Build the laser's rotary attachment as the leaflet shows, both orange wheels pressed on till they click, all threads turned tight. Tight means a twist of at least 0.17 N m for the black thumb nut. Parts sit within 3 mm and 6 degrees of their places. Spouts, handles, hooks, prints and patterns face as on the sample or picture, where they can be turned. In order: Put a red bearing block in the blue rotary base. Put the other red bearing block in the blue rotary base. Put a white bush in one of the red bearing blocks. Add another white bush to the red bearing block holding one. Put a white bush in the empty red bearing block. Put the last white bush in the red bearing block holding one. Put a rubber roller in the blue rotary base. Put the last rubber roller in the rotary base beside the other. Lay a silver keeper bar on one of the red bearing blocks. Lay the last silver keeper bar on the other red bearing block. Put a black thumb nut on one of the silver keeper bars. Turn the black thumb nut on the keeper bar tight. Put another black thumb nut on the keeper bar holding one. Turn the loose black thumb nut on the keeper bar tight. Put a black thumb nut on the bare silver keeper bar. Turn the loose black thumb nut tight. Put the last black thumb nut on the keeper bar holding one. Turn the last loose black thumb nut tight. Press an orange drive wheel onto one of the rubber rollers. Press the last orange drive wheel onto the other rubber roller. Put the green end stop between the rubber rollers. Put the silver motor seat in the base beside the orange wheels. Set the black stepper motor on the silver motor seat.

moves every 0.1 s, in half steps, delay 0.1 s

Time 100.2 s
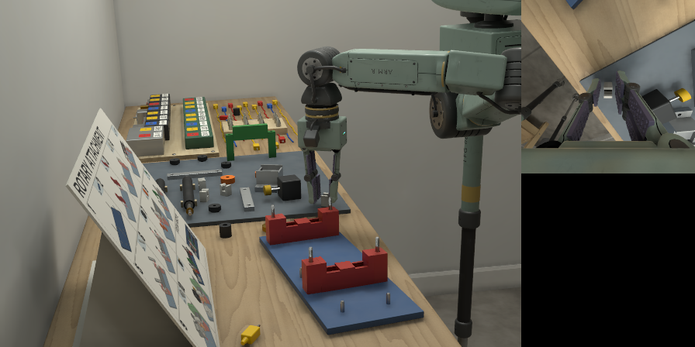C517 R529614580500600500407500536016e611557541

hold
hold
hold
R500500500500500500495
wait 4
R499476497
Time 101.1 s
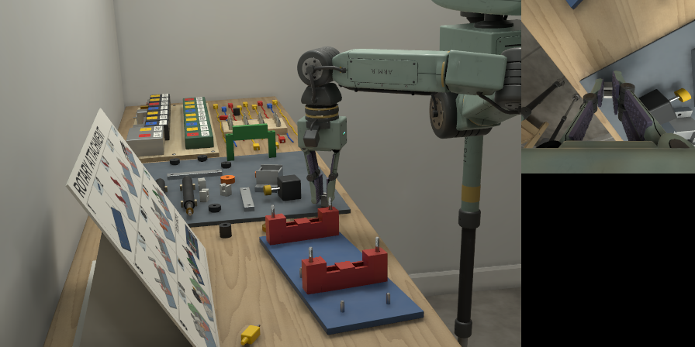C517 R529614580500600500407500536013e611557541

R497452492500504500500
R493442475500518500500
R489448456500530500500
R486462446501536498500
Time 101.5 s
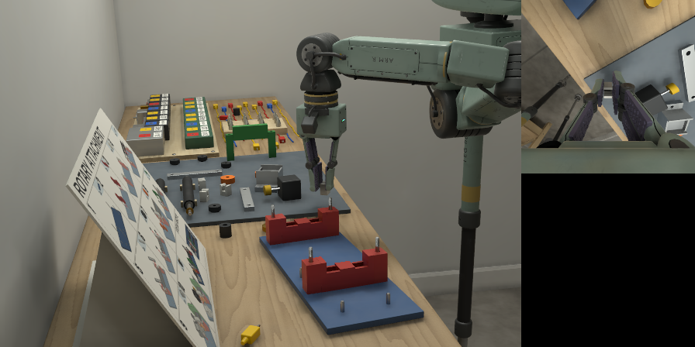C517 R529605576500600500410500544013e612555542

R485474443500538500500
R484486445498538499500
R485490443498538499500
R483490443498538499500
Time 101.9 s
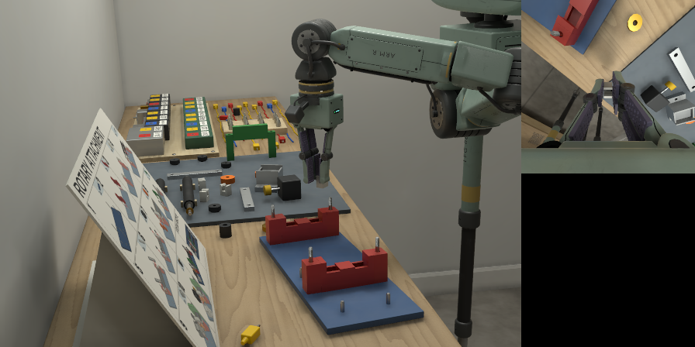C517 R525600565500600500425500566013e610558540

R483490443499538502500e494502499
R484492445499538502500e498488504
R486492446498538499500e495492502
R484494445498538499500
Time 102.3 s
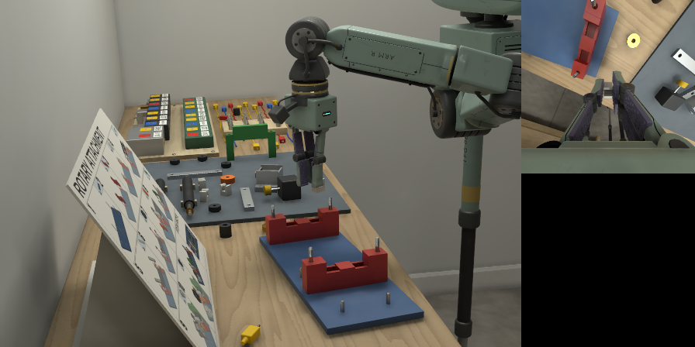C517 R522598553500600501446500584013e609558540

R484500447499538502500
R486508452499534502500
R489518460497528501500e494502499
R493530475498516499500e503490503
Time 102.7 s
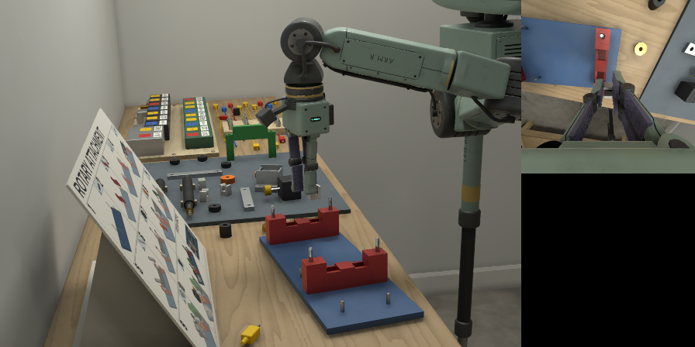C517 R519598542500600500469500595013e606561540

R497534488e508494501
R499524497500502500500e507502499
hold
hold
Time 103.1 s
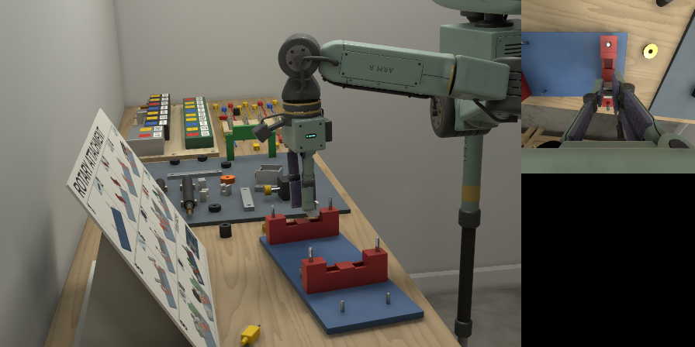C517 R518604540500600500475500597013e607560540

hold
R502500501500498500500
R504502502
R506506502500498500500
R504510502
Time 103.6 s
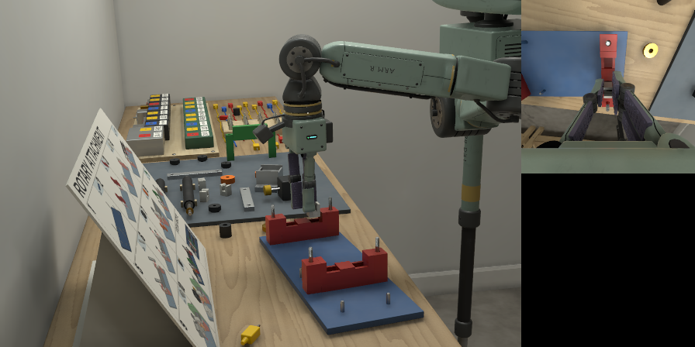C517 R519604540500600500474500597013e608560540

R500512500
R500512500
R500512500
R500500500
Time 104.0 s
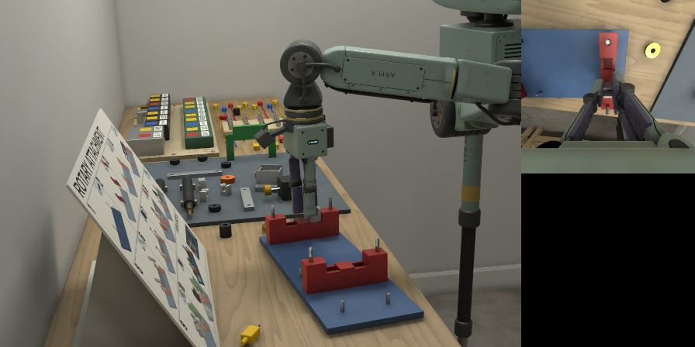C517 R519606540500600500474500596013e608561539

hold
hold
hold
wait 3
R501500498499500502500
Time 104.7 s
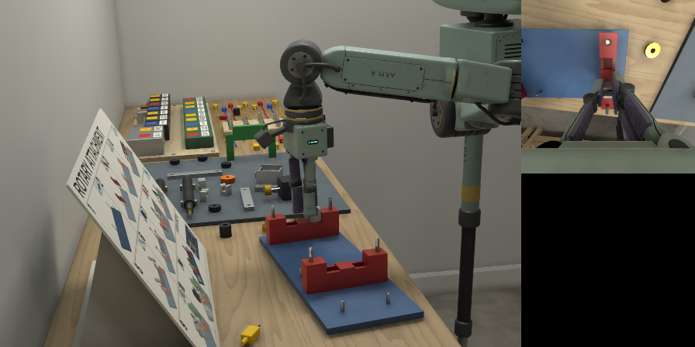C517 R519606540500600500474500596013e608561539

R501498498497500501500
R501500498497500501500
R500506500
R500510500
